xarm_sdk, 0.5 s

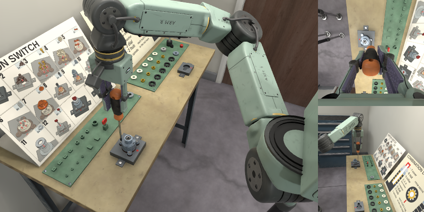R 639 -26 1021, 0 0 -100, 100 5 0, 30. Base. Camera 359 332 1457, 28 -65 -71, -90 -43 4
arm.set_servo_cartesian([639.2, -26.1, 1020.7, -180.0, 0.0, 92.7])
arm.set_gripper_position(215)
base.move(0.0, 0.0, 0.0)

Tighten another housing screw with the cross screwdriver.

arm.set_servo_cartesian([639.7, -26.3, 1020.6, -180.0, 0.0, 161.1])
arm.set_gripper_position(150)
base.move(0.0, 0.1, 0.0)
